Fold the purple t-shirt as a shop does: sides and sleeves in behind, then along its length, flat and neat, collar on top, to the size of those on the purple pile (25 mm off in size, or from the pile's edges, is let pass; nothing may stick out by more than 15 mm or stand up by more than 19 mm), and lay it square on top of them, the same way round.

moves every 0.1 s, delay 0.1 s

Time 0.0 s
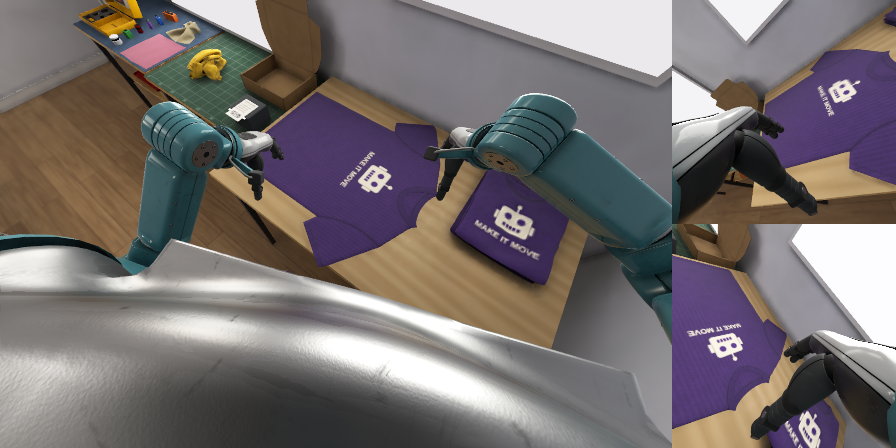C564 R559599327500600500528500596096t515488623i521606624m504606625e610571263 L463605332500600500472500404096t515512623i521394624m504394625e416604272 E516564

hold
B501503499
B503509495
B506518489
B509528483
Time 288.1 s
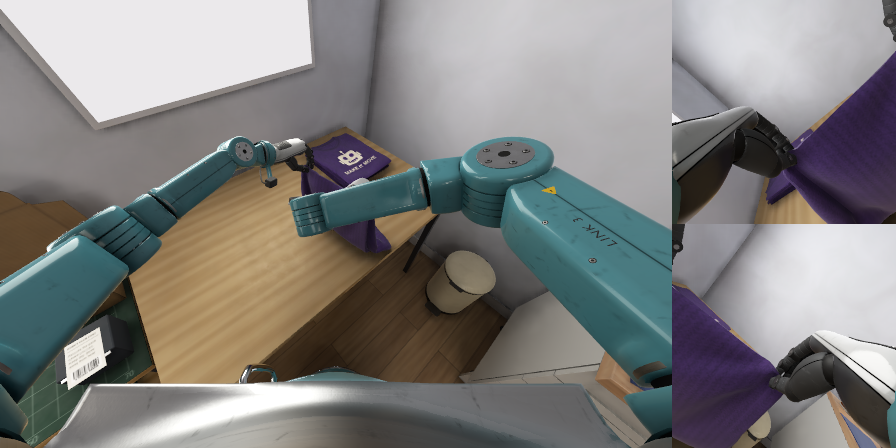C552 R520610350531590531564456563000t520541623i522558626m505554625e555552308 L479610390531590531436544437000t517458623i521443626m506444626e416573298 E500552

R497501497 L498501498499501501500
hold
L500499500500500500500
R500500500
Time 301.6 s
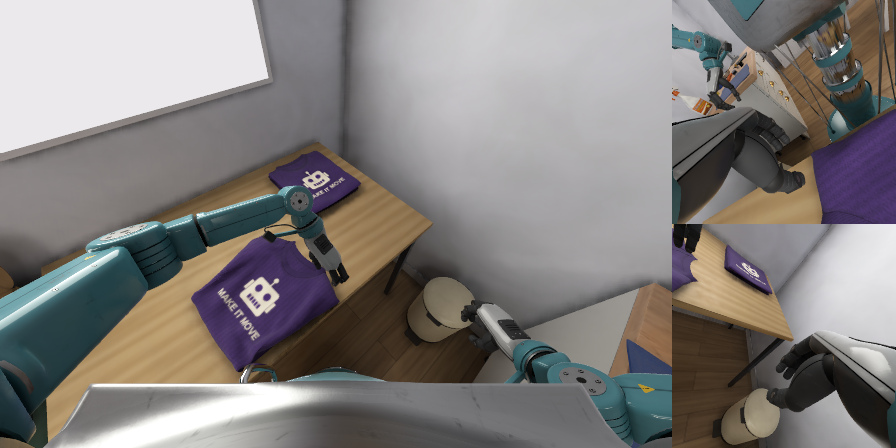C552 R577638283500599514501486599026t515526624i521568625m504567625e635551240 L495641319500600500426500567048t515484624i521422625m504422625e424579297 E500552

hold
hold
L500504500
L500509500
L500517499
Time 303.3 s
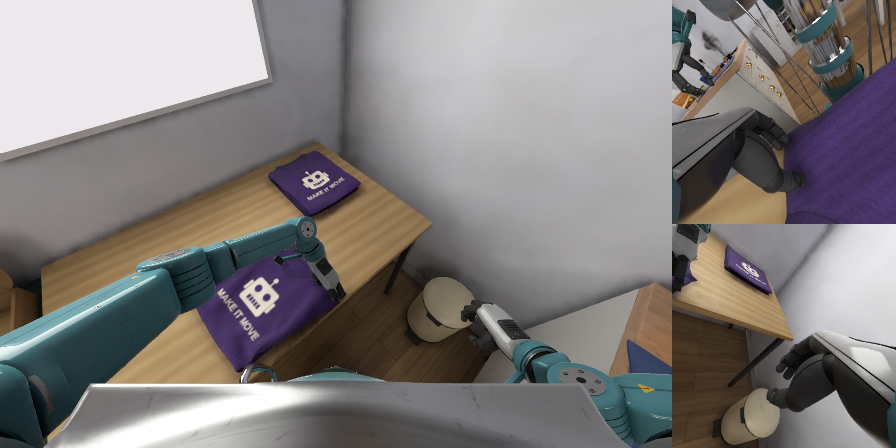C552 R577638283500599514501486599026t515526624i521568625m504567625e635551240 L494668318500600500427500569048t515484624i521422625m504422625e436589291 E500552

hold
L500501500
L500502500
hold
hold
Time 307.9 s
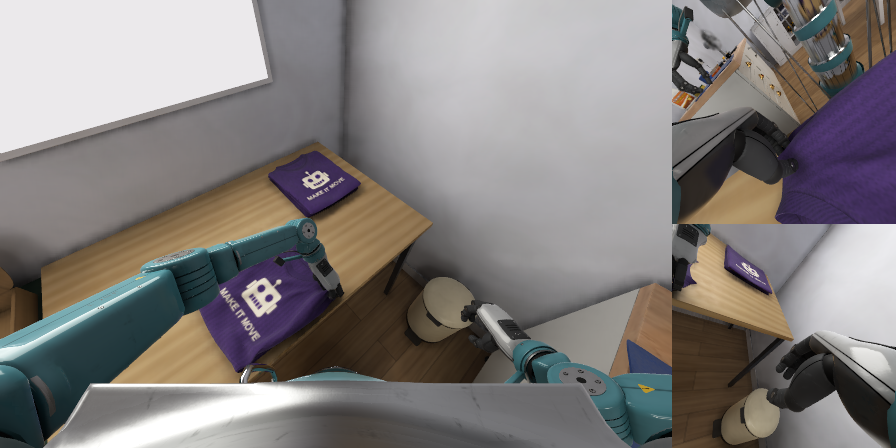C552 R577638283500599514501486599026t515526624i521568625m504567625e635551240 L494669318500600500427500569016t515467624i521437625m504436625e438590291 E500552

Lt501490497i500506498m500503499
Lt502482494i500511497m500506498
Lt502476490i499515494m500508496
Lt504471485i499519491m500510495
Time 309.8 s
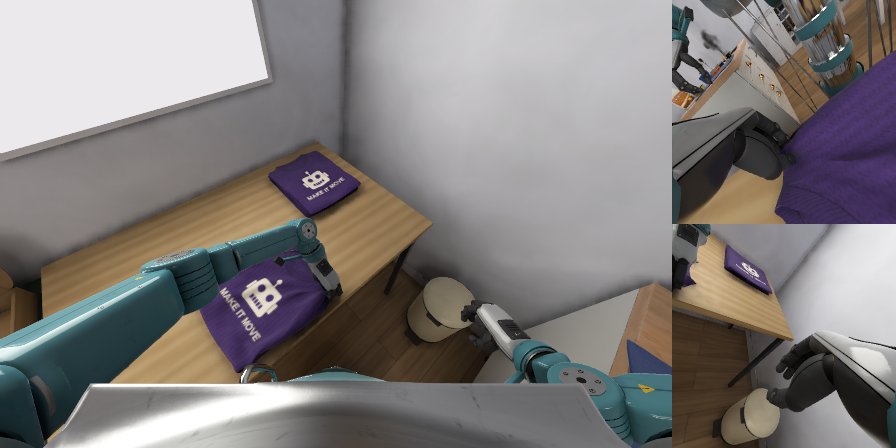C552 R577638283500599514501486599026t515526624i521568625m504567625e635551240 L494669318500600500427500568000t516457622i523442624m505443623e437590291 E500552

L498484499500499500500
L498480498500498500500e480492504
L496477497500497500500
L495476496500497500500
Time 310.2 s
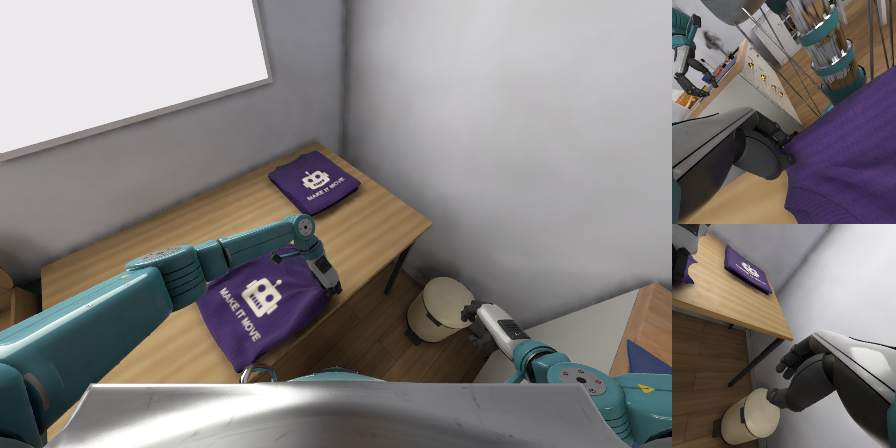C552 R577638283500599514501486599026t515526624i521568625m504567625e635551240 L494663318500600500426500567000t516457622i523442624m505443623e431588292 E500552

L495475496500497500500
L494476495499496500500
L493476494499495500500
L492477494500494500500
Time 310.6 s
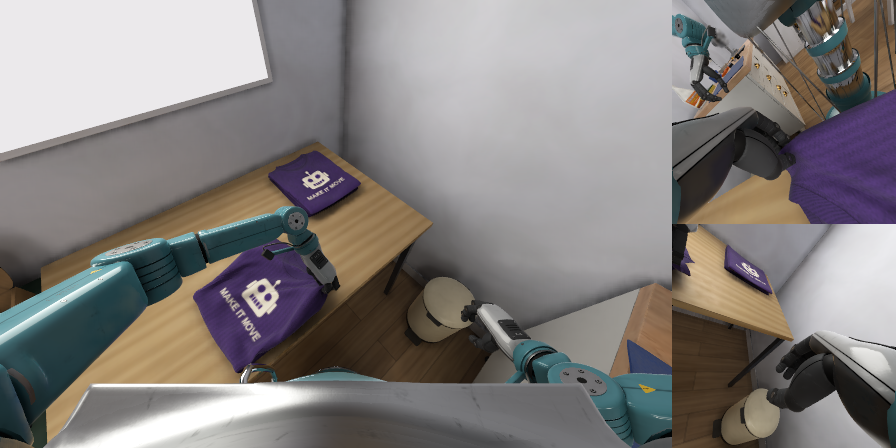C552 R577638283500599514501486599026t515526624i521568625m504567625e635551240 L491653316500600500423500563000t516457622i523442624m505443623e422584292 E500552

L492477493500494500500
L491478492499493500500
L490478491499493500500
L490481492500493500500
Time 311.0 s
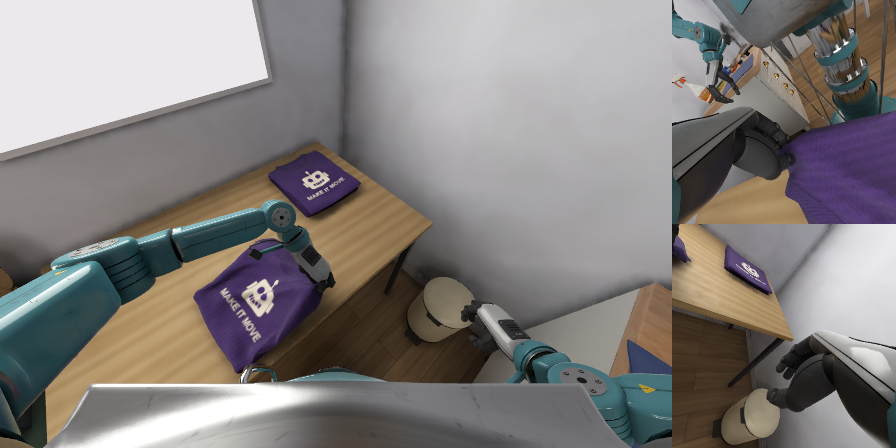C552 R577638283500599514501486599026t515526624i521568625m504567625e635551240 L488643313500600500417500556000t516457622i523442624m505443623e412582291 E500552

L492485493500494500500
L495490495499496500500
L497494497499497500500
L498497498
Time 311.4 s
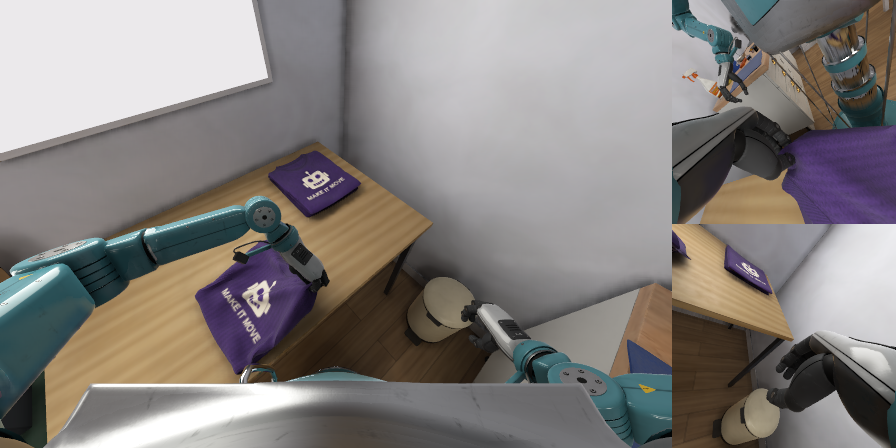C552 R577638283500599514501486599026t515526624i521568625m504567625e635551240 L485636310500600500413500549000t515457622i523443624m505443623e405579288 E500552

L499499499
hold
hold
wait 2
L498497498500499500500
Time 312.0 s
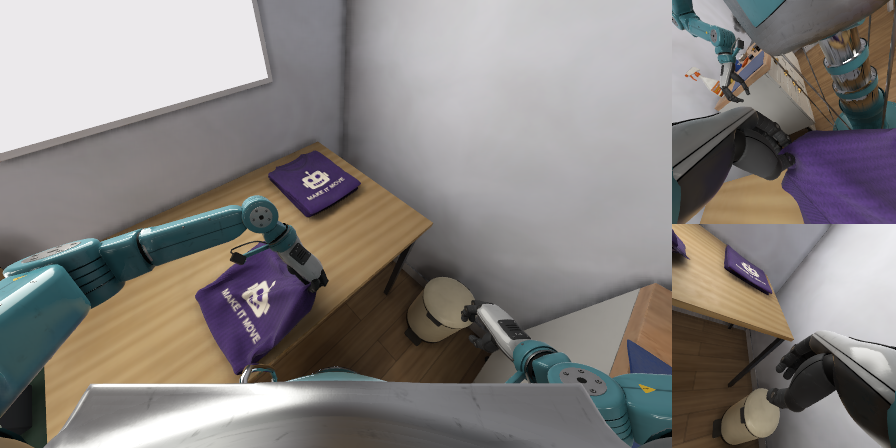C552 R577638283500599514501486599026t515526624i521568625m504567625e635551240 L484636309500600500412500547000t515457622i523443624m505443623e404579288 E500552

L496493496500497500500
L492488493500493500500e483491493
L488483489500490500500
L485480487500488500500
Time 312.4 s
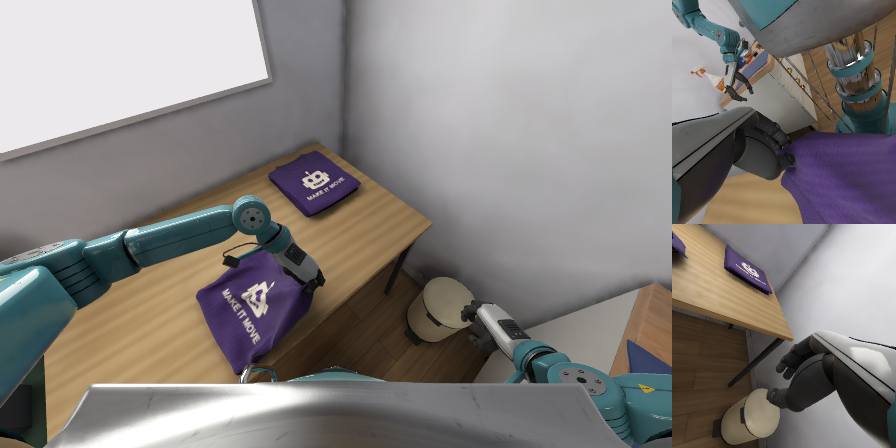C552 R577638283500599514501486599026t515526624i521568625m504567625e635551240 L481632307500600500409500541000t515457622i523443624m505443623e401578286 E500552

L485480487500488500500
L486480487499488500500
L486480488499488500500
L486480488500489500500m500511495
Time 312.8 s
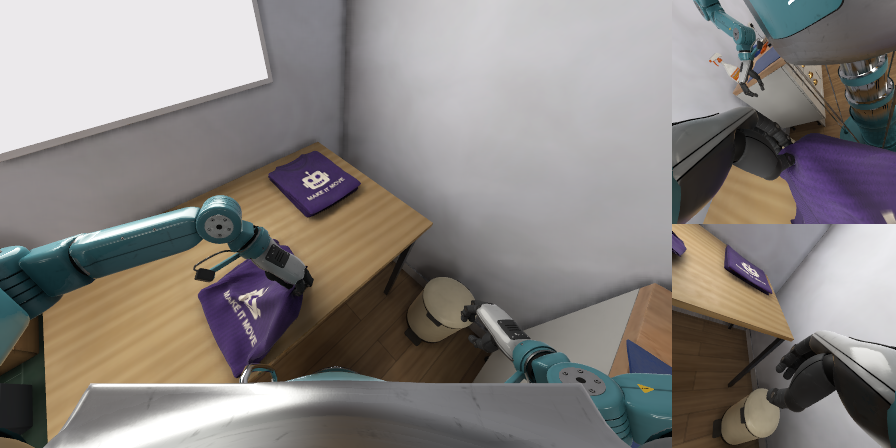C552 R577638283500599514501486599026t515526624i521568625m504567625e635551240 L475624302500600500403500524000t515457622i523443624m505443624e390573280 E500552

L487480488500489500500
L490485491499492500500i496523489
L493491494499495500500t506469482
hold
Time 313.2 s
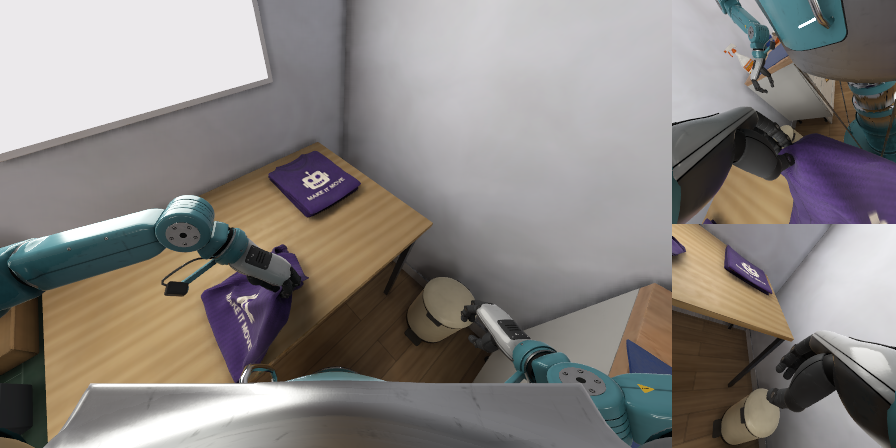C552 R577638283500599514501486599026t515526624i521568625m504567625e635551240 L470617298500600500401500511000t514457622i523443625m504443624e382568274 E500552

L499498499500499500500t506468482i497524488
L500499500
hold
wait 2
Lm501512495
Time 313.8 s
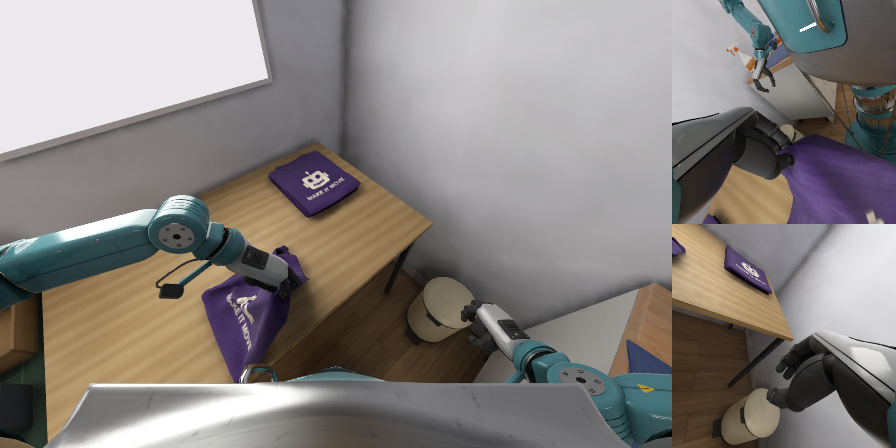C552 R577638283500599514501486599026t515526624i521568625m504567625e635551240 L470616297500600500400500509000t514457622i522443625m504443624e381567273 E500552

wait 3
R499500501500499500500 Lt507467481
R497500502500498500500 L500500500
R494500503501497500500
R491500504501495500500 Li497525488
R488500506502493500500
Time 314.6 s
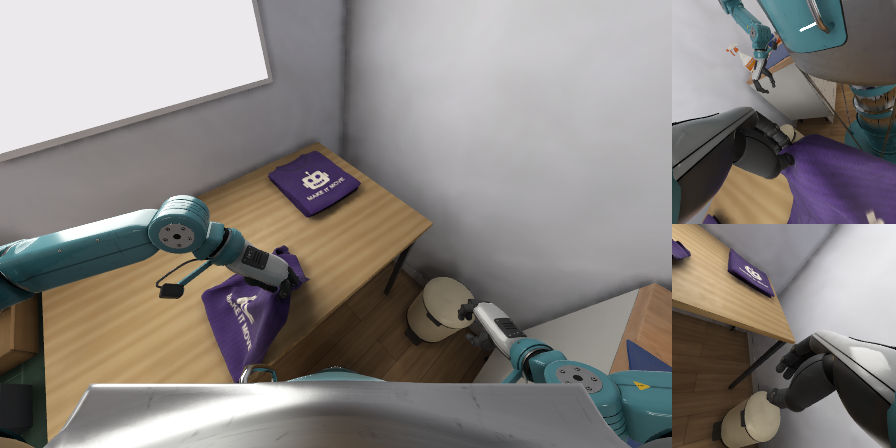C552 R575638284500599515497485599026t515526624i521568625m504567625e635551241 L470616297500600500400500510000t514457622i522443625m504443624e381567273 E500552

R486500508502491500500
R482500510502489501500 Lm501512494
R479500512503488501500
R476500514504486501500
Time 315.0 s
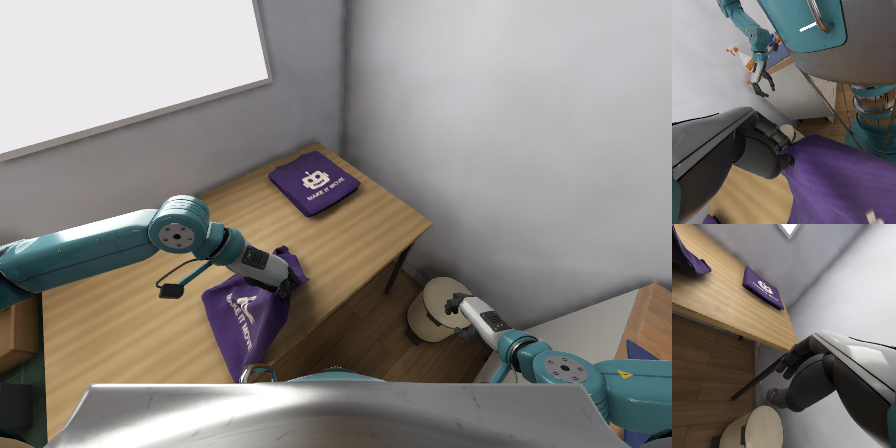C552 R569638288497598517484482597026t515526624i521568625m504567625e634554244 L470616297500600500400500509000t514457622i522443625m504443624e381567273 E500552

R473500515504484501500
R472500515504483501500
R472500515503483501500
R472500516503484502500
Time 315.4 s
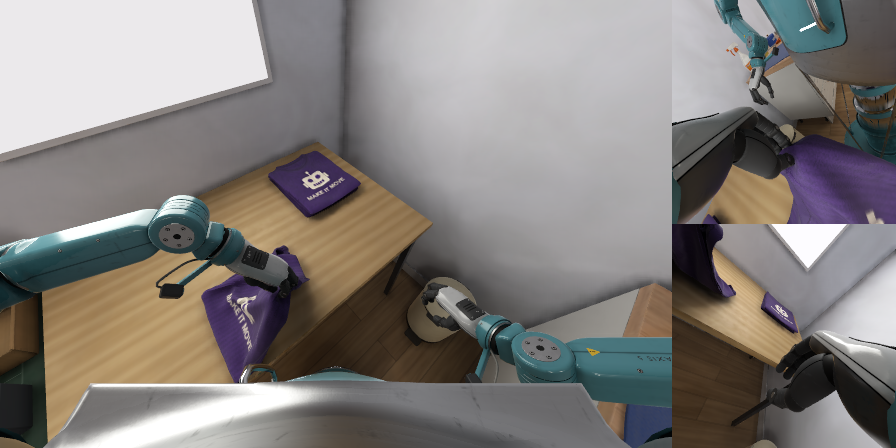C552 R557639294491597522462477590026t515526624i521568625m504567625e632557250 L470616297500600500400500509000t514457622i522443625m504443624e381567273 E500552

R472500516503484503500e492504522
R473500516503483503500
R473500516503483502500
R472500516503484502500
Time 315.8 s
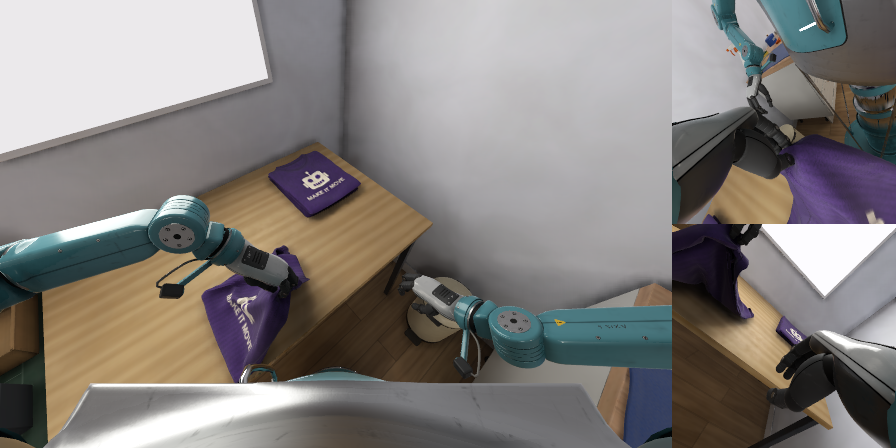C552 R545639301483596523442472577026t515526624i521568625m504567625e629560259 L470616297500600500400500509000t514457622i522443625m504443624e381567273 E500552

R472499516503484503500
R472499516503483503500
R473500516503483503500
R473500516502483504500
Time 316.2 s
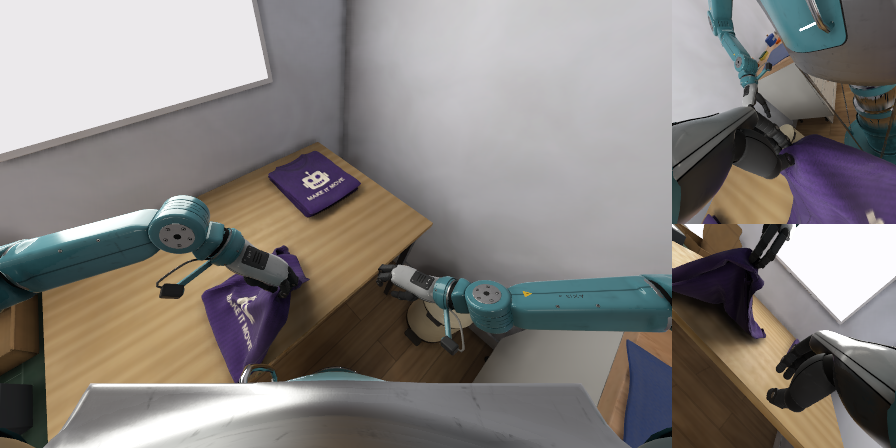C552 R533639308474594522427466559026t515526624i521568625m504567625e624562269 L470616297500600500400500509000t514457622i522443625m504443624e381567273 E500552

R472500516502484504500
R472500516502484503500
R472500516501484503500
R472500517501483504500
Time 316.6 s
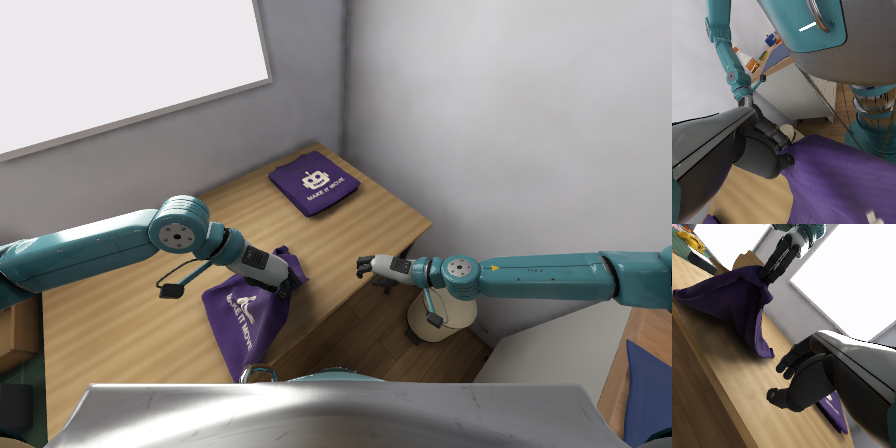C552 R521639315465592517417461539026t515526624i521568625m504567625e617565277 L470616297500600500400500509000t514457622i522443625m504443624e381567273 E500552

R472500517501483504500
R473500517501484504500e475521512
R473500517501484504500
R475501515501485503500
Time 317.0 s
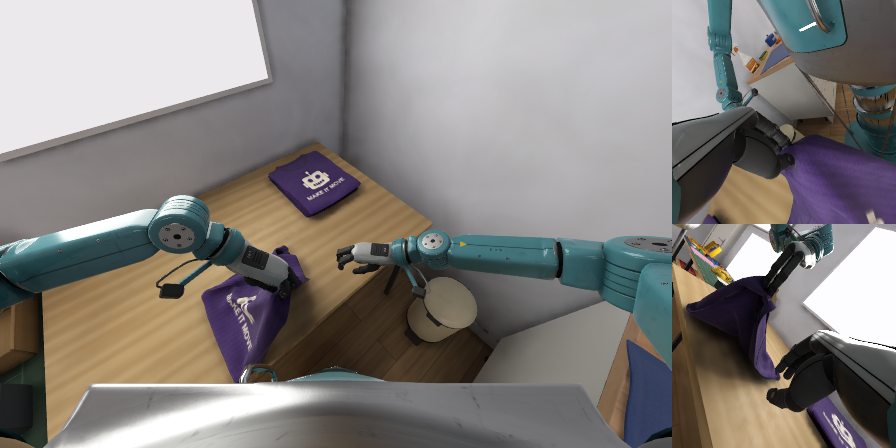C552 R509639322457590508412456517026t515526624i521568625m504567625e607572283 L470616297500600500400500510000t514457622i522443625m504443624e381567273 E500552

R477500514501487503500
R480500512500489503500
R483500510500490503500
R487500508500492502500
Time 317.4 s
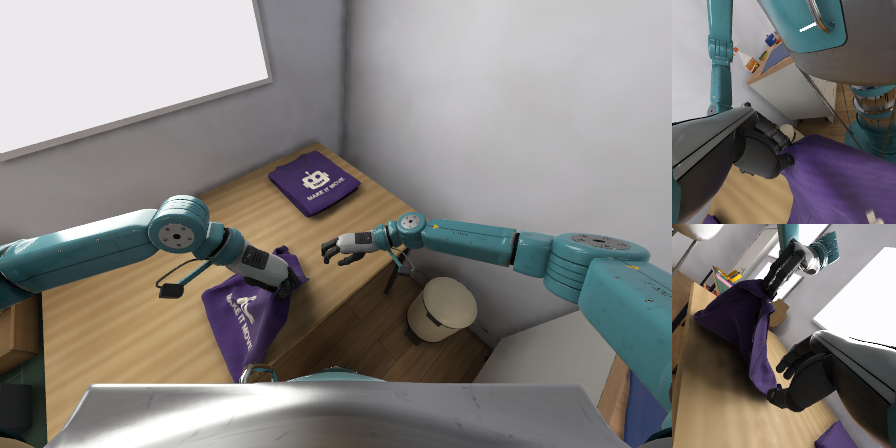C552 R500638327452588500412452500026t515526624i521568625m504567625e595578289 L470616297500600500400500509000t514457622i522443625m504443624e381567273 E500552

R490500506500494501500
R493500504
R496500502500498500500
R498500501
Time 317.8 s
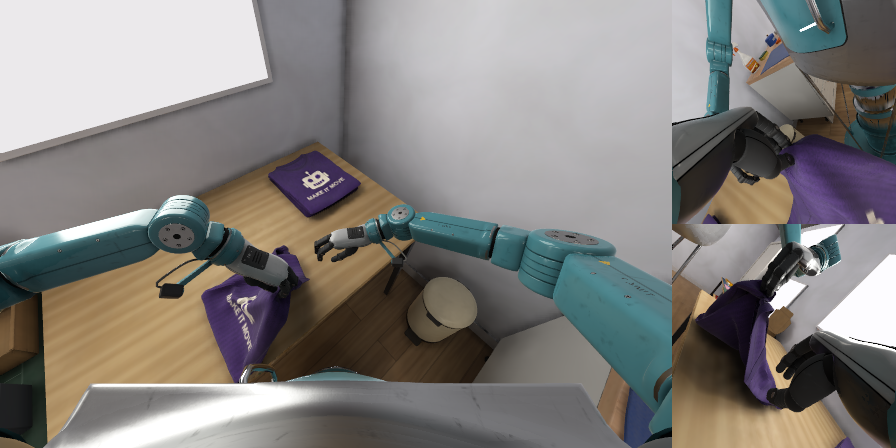C552 R496638329450587496413450494026t515526624i521568625m504567625e587579292 L470616297500600500400500509000t514457622i522443625m504443624e381567273 E500552

hold
hold
hold
R502501500 L501501501500501500500
L502503502500502500500
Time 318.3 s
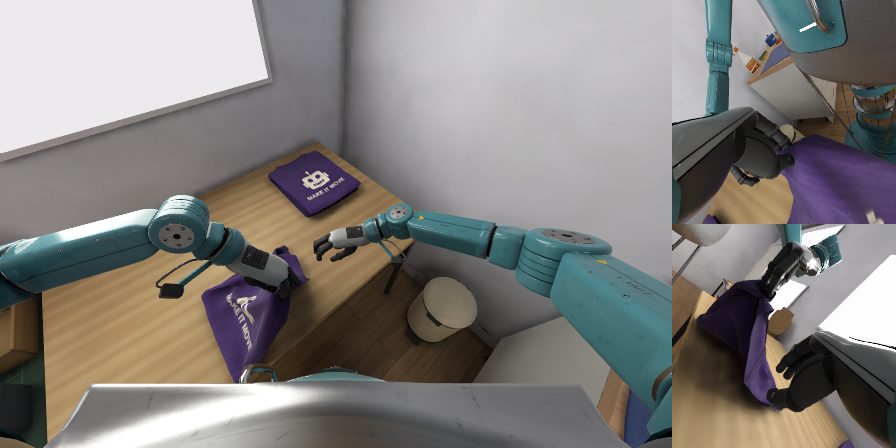C552 R495638329450587496414450493026t515526624i521568625m504567625e586579292 L470616297500600500400500510000t514457622i522443625m504444624e381567273 E500552

R504502501500500501500 L504506504500504500500
R505503501 L505509506500506500500
R508504501 L507513508500508500500
R509504501 L508516510500509500500
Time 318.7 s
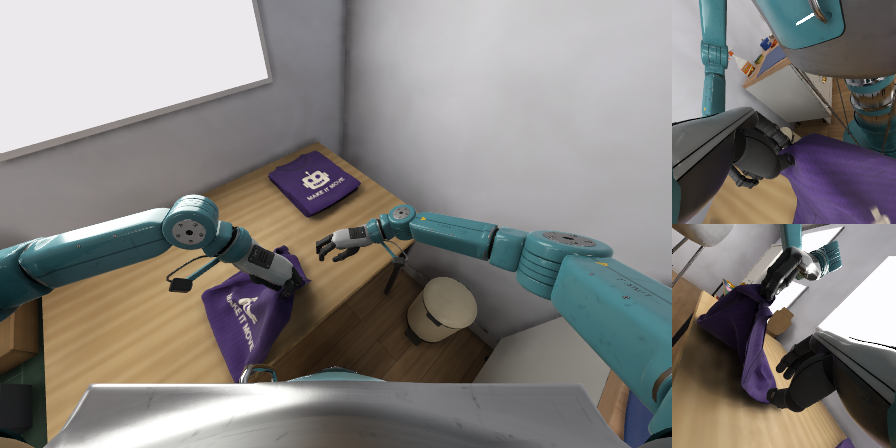C552 R497639330450586496414450493026t515526624i521568625m504567625e587580292 L472619299500600500401500517000t514457622i522443625m504444624e383569275 E500552

R510505502500500501500 L509520511500511500500
R511506502 L510522512500512500500
R511507501500500501500 L510524513500512500500
R511507501500500501500 L510524512500512500500
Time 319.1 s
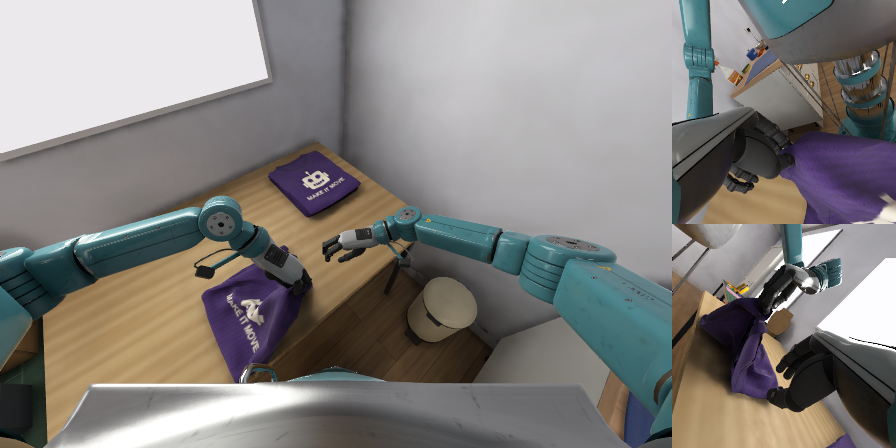C552 R501642330449586496414449493026t515526624i521568625m504567625e588581290 L476628304500600500405500532000t514457622i522443625m504444624e391573280 E500552

R509506501500500501500 L509524512501511500500
R508506501500500501500 L508524512501510500500
R508507501500500502500 L507525511500510500500
R508507501 L507525511500510501500
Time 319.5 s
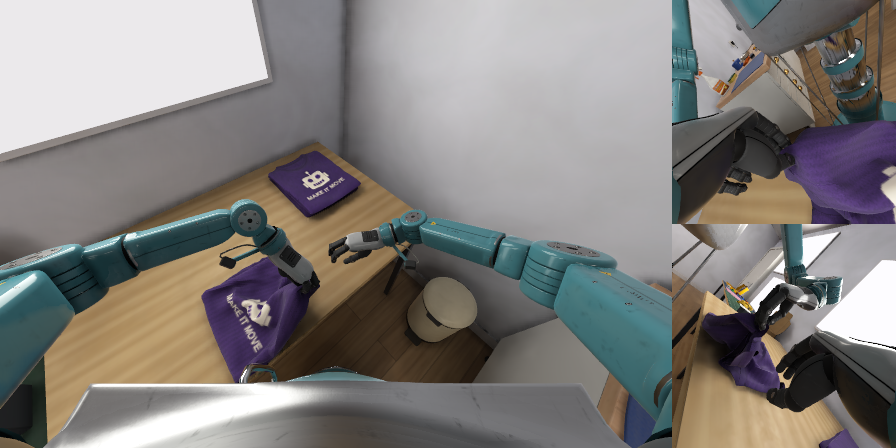C552 R505644331447585496415447493026t515526624i521568625m504567625e589583289 L479638309501600500412501547000t514457622i522443625m504444624e400578285 E500552

R508507501500500501500 L507525511501509500500e522506510
R507507500499500501500 L506526511501509500500
R506507500499500502500 L505526510501509500500
R506507500500500502500 L505527509500508500500
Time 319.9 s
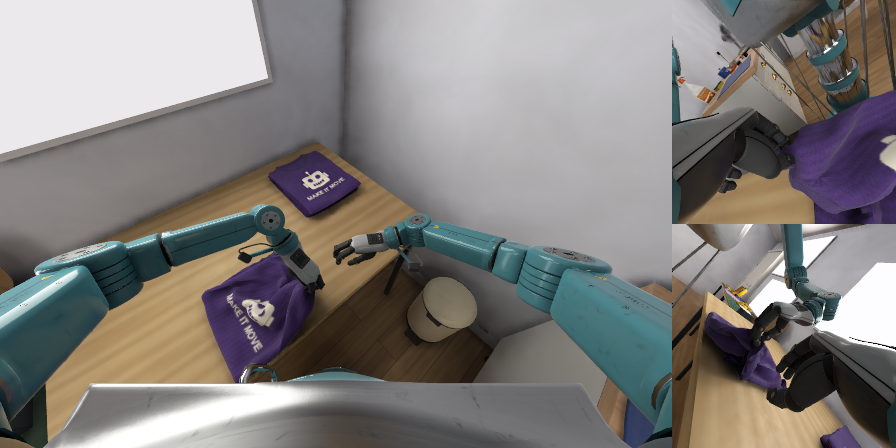C552 R508647331445584495417445493026t515526624i521568625m504567625e588585288 L482649314500600500419501559000t514457622i522443625m504444624e409582289 E500552

R506507500 L504527509500507500500
R505506500500500501500 L503527507501506501500
R503505500 L503524505501504501500
R502503500500500501500 L502522504500503500500
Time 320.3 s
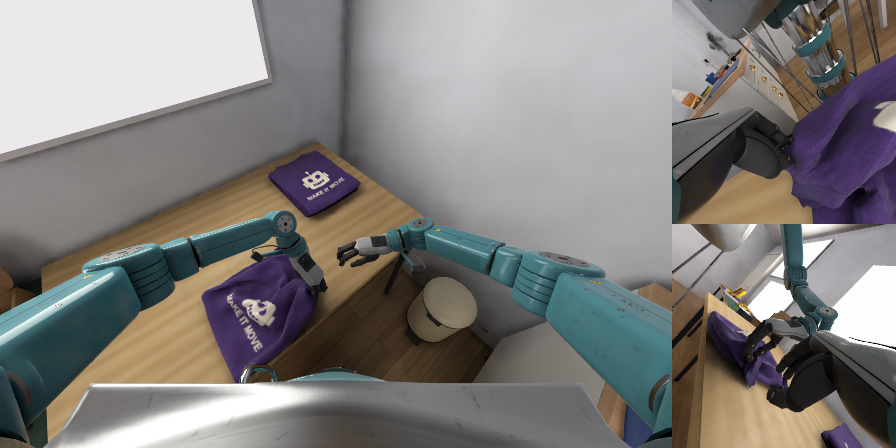C552 R511650331444582496418443493026t515526624i521568625m504567625e587587287 L484660317500600500425500566000t515457622i522443625m504444624e420586291 E500552

R501502500 L501518503500502500500
R501502500 L501514502
L501510501501501500500
L500506501
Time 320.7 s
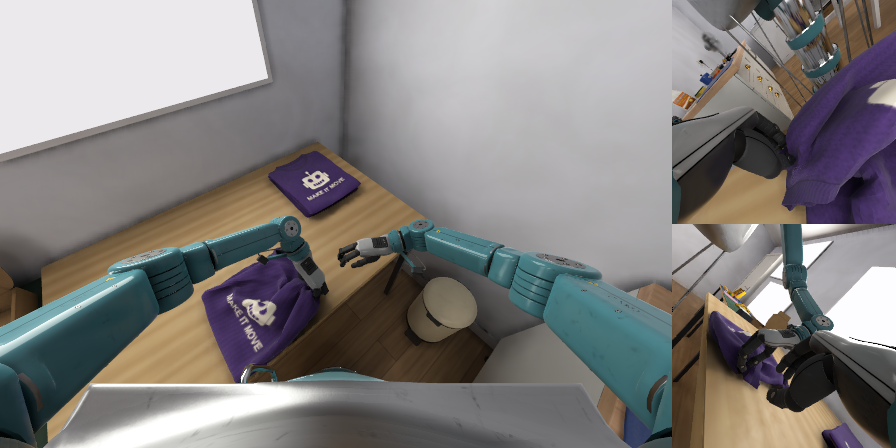C552 R511651331443582496418443493026t515526624i521568625m504567625e586587286 L484667318500600499427501568000t515457622i522443625m504444624e427588291 E500552

L499503501
hold
L500501500
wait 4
L501499498
L503498496
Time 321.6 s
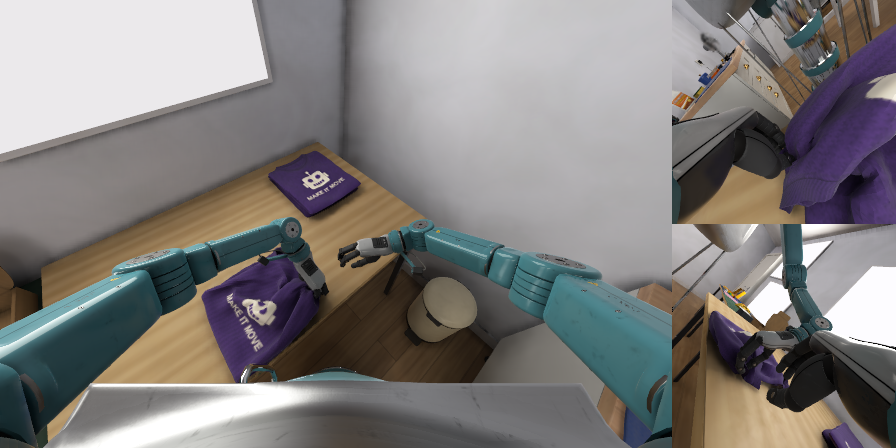C552 R511651331443582496418443493026t515526624i521568625m504567625e586587286 L484669318500600500427500569000t515457622i522443625m504444624e428589290 E500552

L505496493
L508493491500499500500
L510493488
L512494486500499500500
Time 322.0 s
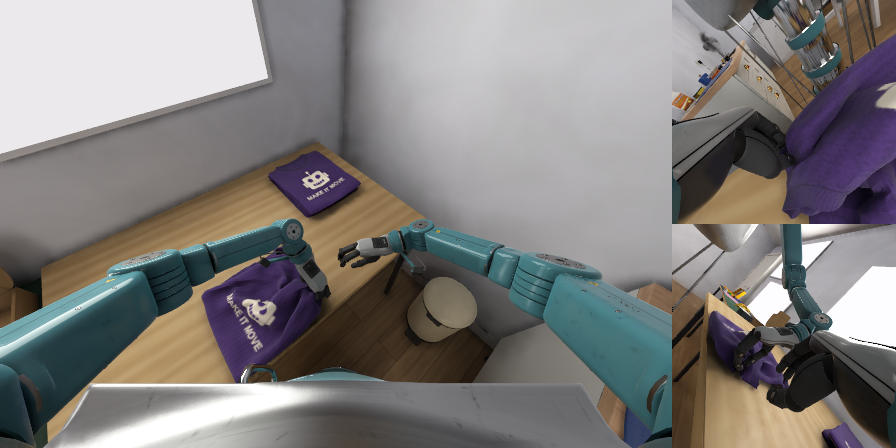C552 R511651331443582496418443493026t515526624i521568625m504567625e586587286 L486667316500600500427500568000t515457622i522443625m504444624e426589290 E500552

L512496486500499500500
L511498486500498500500e497500499
L511499486e497501499
L512499486500499499500e499502498
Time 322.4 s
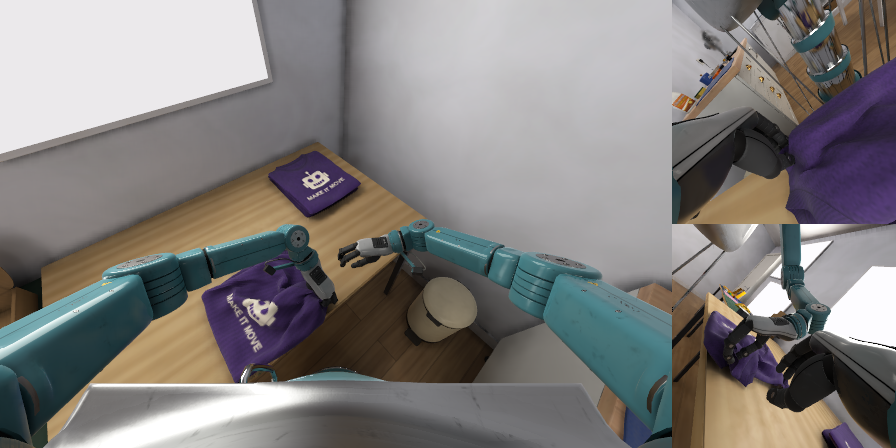C552 R511651331443582496418443493026t515526624i521568625m504567625e586587286 L491665310500600500426500567000t515457622i522443625m504444624e424590289 E500552

L512500485499499499500
L510499487500499500500
R500501500 L507500490500499500500
L505500494
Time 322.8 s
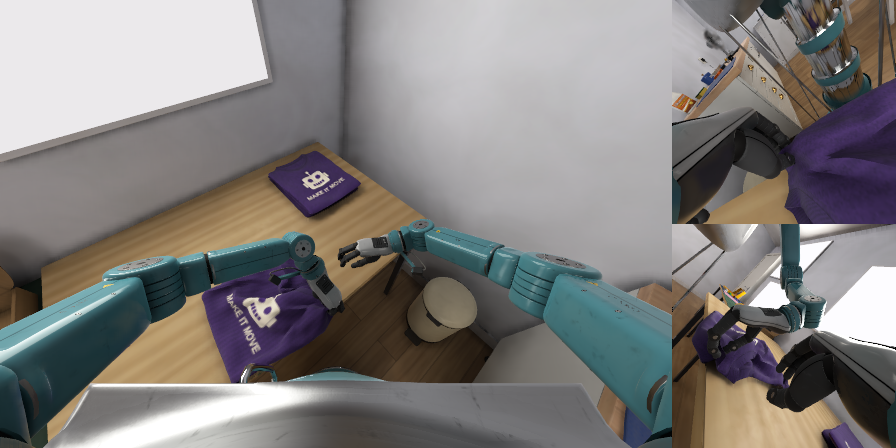C552 R511651331443582496418443493026t515526624i521568625m504567625e586587286 L496665304500600500424500565000t515457622i522443625m504444624e424591288 E500552

L502500497
hold
hold
hold
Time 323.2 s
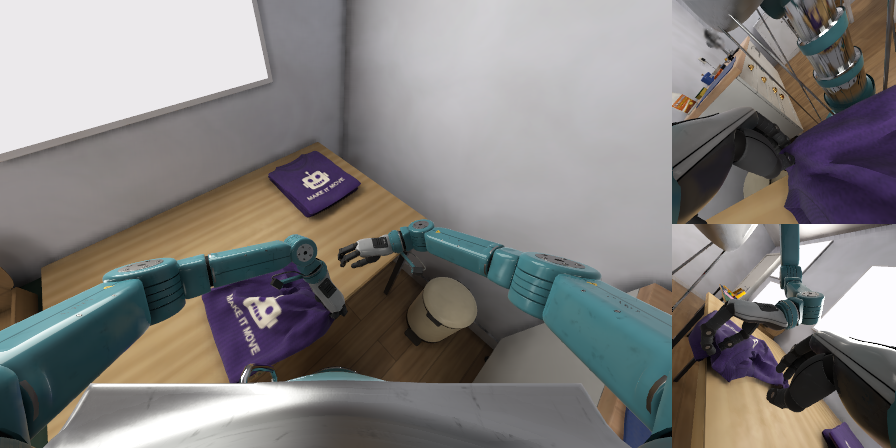C552 R511651331443582496418443493026t515526624i521568625m504567625e586587286 L497665302500600500424500565000t515457622i522443625m504444624e424591287 E500552

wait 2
L501500499
L502500499 B501501503
L504500498500501500500 B502501506
L506500497500502500500 B503501509
L508500496500503500500 B504501511
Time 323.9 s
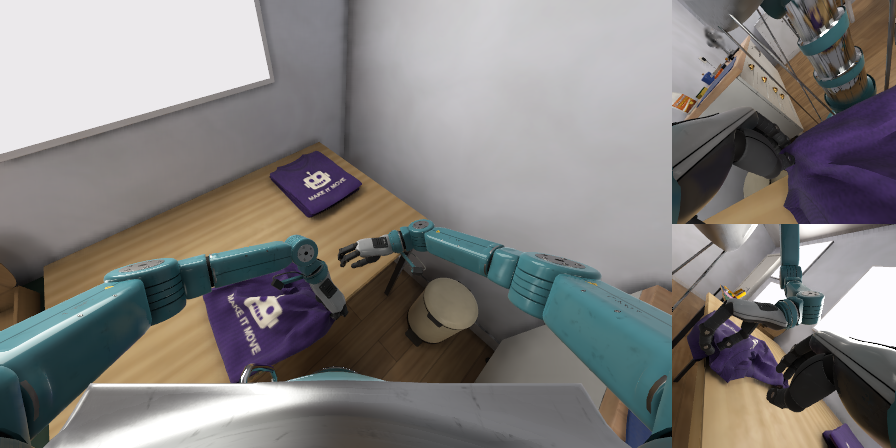C552 R511651331443582496418443493026t515526624i521568625m504567625e586587286 L498665302500600500424500565000t515457622i522443625m504444624e425591287 E500552

L509500495500503500500 B505501514
L510500495500503500500 B505501516
L512500494500504500500 B506502518
L513500492500504500500 B507502520
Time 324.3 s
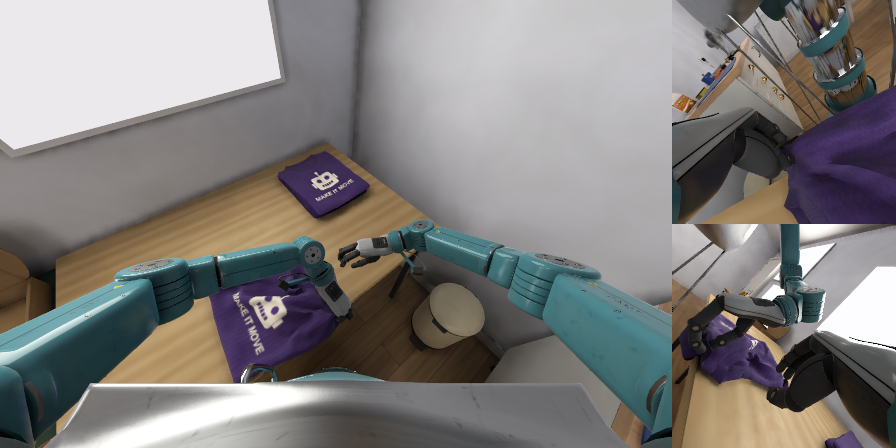C552 R511651331443582496418443493026t515526624i521568625m504567625e586587286 L502665300501600500427500568000t515457622i522443625m504444624e428592288 E500552

L513500492500504500500 B507502521
L513500492500505500500 B508502522
L514500490500505500500 B508502523
L514500490500505500500 B508502523
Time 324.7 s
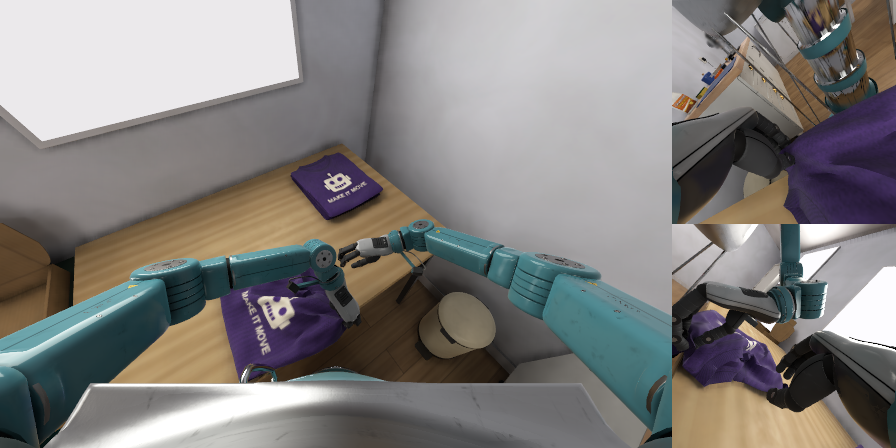C552 R511651331443582496418443493026t515526624i521568625m504567625e586587286 L507665296500600500432500573000t515457622i522443625m504444624e433592288 E500552

L514500490500504500500 B508502522
L513500491500504500500 B507502521
L512500491500504500500 B507502521
L511499491500504500500 B507502520
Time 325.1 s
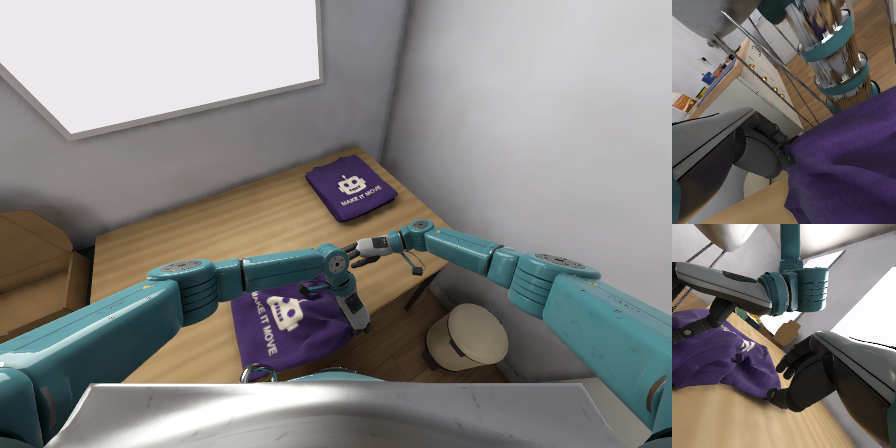C552 R511651331443582496418443493026t515526624i521568625m504567625e586587286 L513665292500600500436500577000t515457622i522443625m504444624e439593288 E500552

L510500492500504500500 B506502518
L509500493500504500500 B505502515
L507500493 B505501513
L506500495500502500500 B504501510
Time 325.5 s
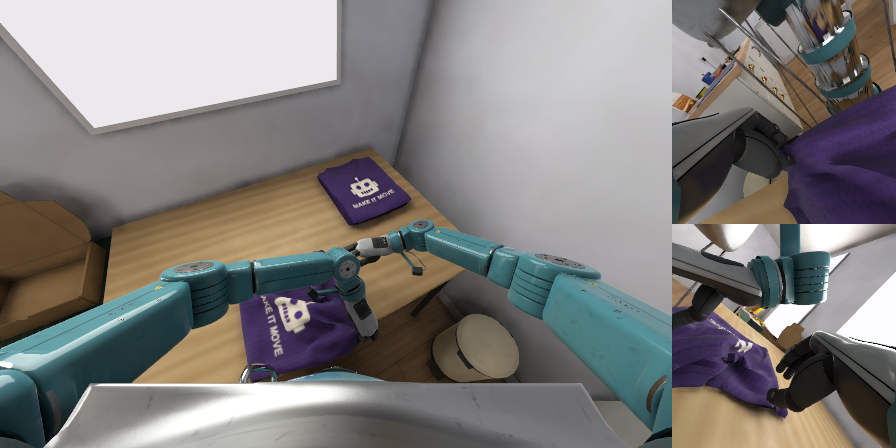C552 R511651331443582496418443493026t515526624i521568625m504567625e586587286 L517665289500600500441500581000t515457622i522443625m504444624e443593287 E500552

L505500497 B503501508
L503500498500501500500 B501501505
hold
L500500499
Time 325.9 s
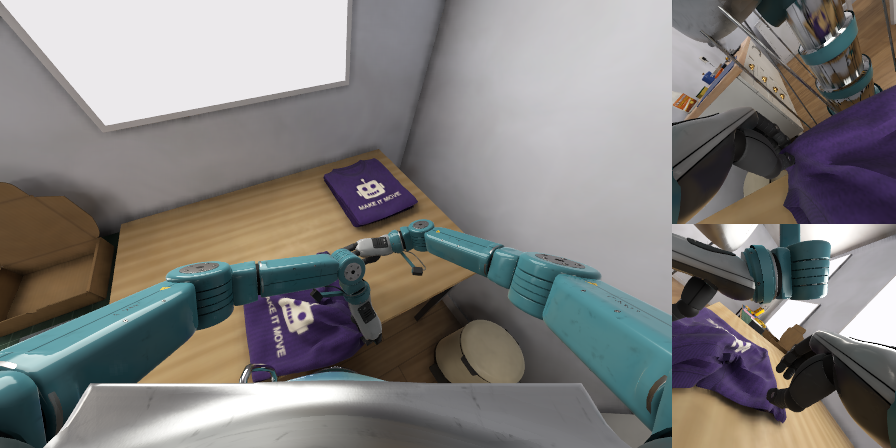C552 R511651331443582496418443493026t515526624i521568625m504567625e586587286 L519665287500600500443500582000t515457622i522443625m504444624e445594287 E500552

hold
hold
hold
R499500502500501499500t500502500i500499500
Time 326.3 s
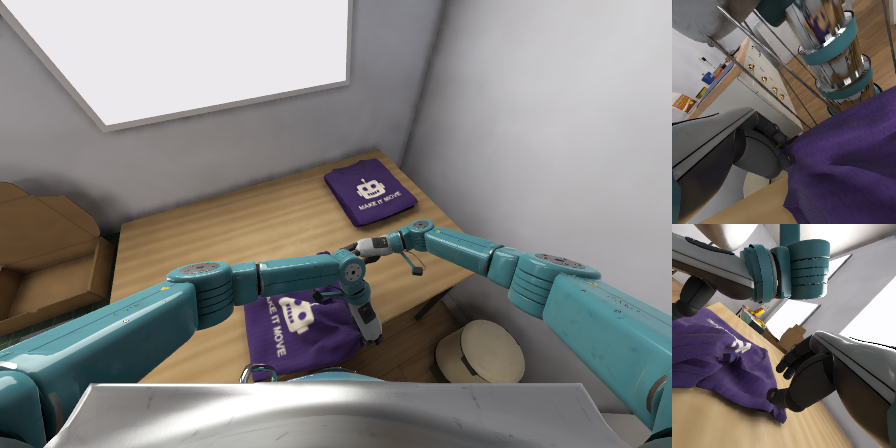C552 R511651331443582496418443493026t515526624i521568625m504567625e586587286 L519665287500600500443500582000t515457622i522443625m504444624e445594287 E500552

R498501505500502497500t501507499i500496499m500498500
R495502510500505495500t500503500i500498500m500499500
R493503515501507493500t501508498i500494499m500497499
R492504518501508492500t500499500i500501500m500500501
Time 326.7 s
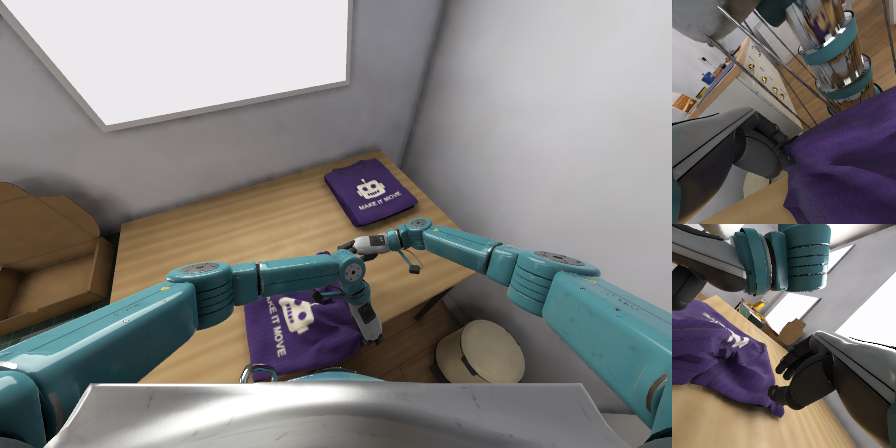C552 R510652334447585498415447498020t516531624i521565625m504566625e585587287 L519665287500600500443500582000t515457622i522443625m504444624e445594287 E500552

R491504519500509491500t500506499i500497499m500498500
R491504519499509491500t499496501i500501501m500499501
R491503520499509491500t500501500i500498500m500499499
R491504520499509490500t501509497i500493498m500496498
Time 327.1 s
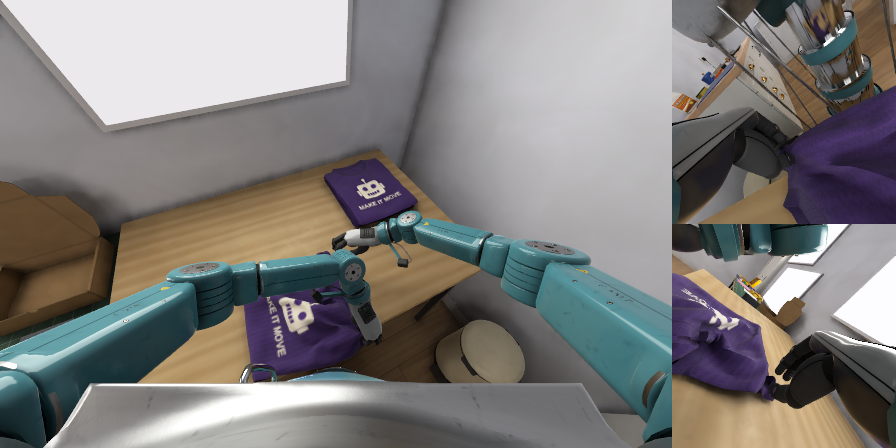C552 R507654342459591504409458509016t515533623i521563625m504565625e582584291 L519665287500600500443500582000t515457622i522443625m504444624e445594287 E500552

R490505519499509490500t500499500i500501500m500499500
R491504518499508491500t500503499i500498500m500498500
R492503517499508492500t499494502i500503501m500501501
R495502513499506494500t500499501i499500500
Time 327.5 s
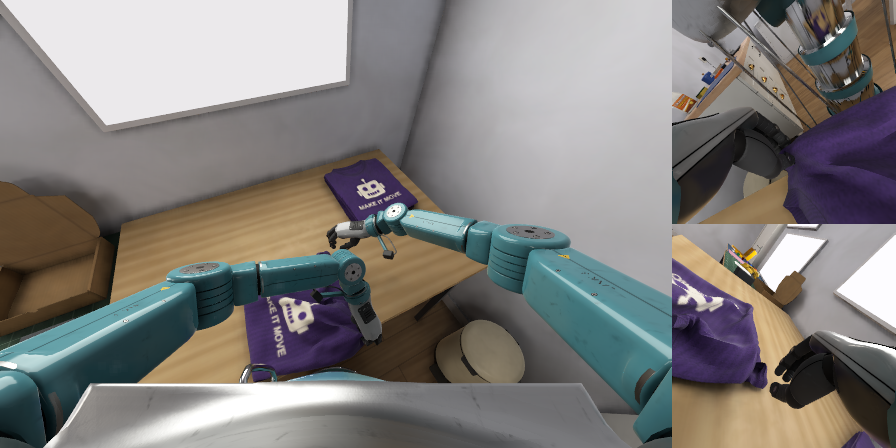C552 R504656350472596506407471521011t516535623i521561624m504562625e576580295 L519665287500600500443500582000t515457622i522443625m504444624e445594287 E500552

R497502508500504496500t501509498i500495498m500497499
R498501504t500501500i500499500m500499500
Rt500507498i500496499m500497499
Rt499493502i500504502m500501501
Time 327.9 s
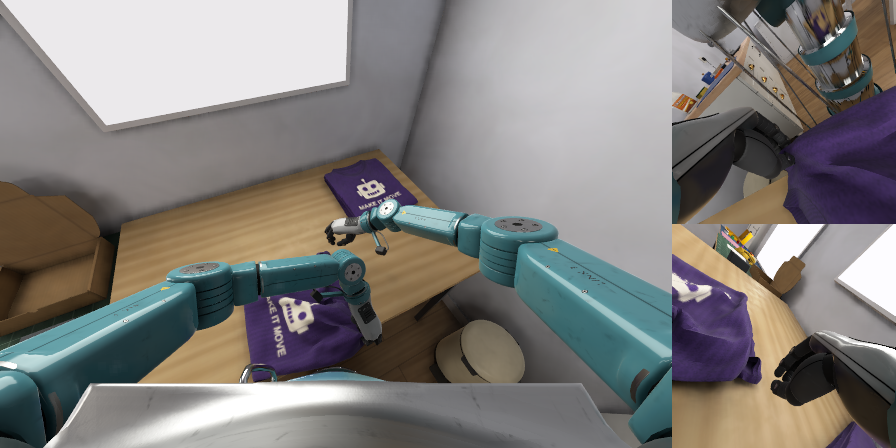C552 R502657353477597507406476526007t516538623i521559624m504561624e571578297 L519665287500600500443500582000t515457622i522443625m504444624e445594287 E500552

hold
hold
hold
R497502499499500500500i500499500m500499500
